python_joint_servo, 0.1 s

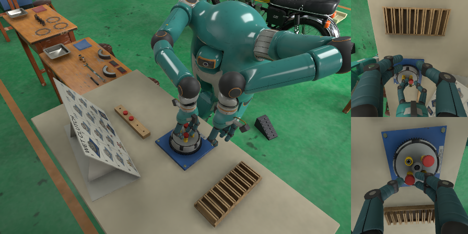R joints 107 -2 -70 51 85 -91 -105, 442 197 109, 0 -1 -100, -100 1 0, 23, tips 0 -21 145, 12 19 147, -12 20 147. L joints 137 89 -123 110 -68 76 36, 427 347 204, -1 1 -100, 100 -1 -1, 27, tips 0 23 145, 12 -22 146, -12 -22 146. Torso joints 461. Base. Camera 882 630 848, -46 -52 -72, -76 65 1
right.servo_j([1.869, -0.038, -1.217, 0.885, 1.489, -1.594, -1.838])
right.gripper.move(0.023)
right.move_thumb(0.000, -0.021, 0.145)
right.move_index(0.012, 0.019, 0.147)
right.move_middle(-0.012, 0.020, 0.147)
left.servo_j([2.387, 1.557, -2.150, 1.913, -1.184, 1.332, 0.626])
left.gripper.move(0.027)
left.move_thumb(0.000, 0.023, 0.145)
left.move_index(0.012, -0.022, 0.146)
left.move_middle(-0.012, -0.022, 0.146)
torso.move(0.461)
base.move(0.000, 0.000, 0.000)

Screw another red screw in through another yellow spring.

right.servo_j([1.879, -0.036, -1.243, 0.887, 1.512, -1.576, -2.358])
right.move_thumb(0.000, -0.020, 0.145)
left.servo_j([2.386, 1.557, -2.150, 1.913, -1.184, 1.331, 0.626])
left.gripper.move(0.028)
left.move_thumb(0.000, 0.024, 0.145)
left.move_middle(-0.012, -0.021, 0.146)
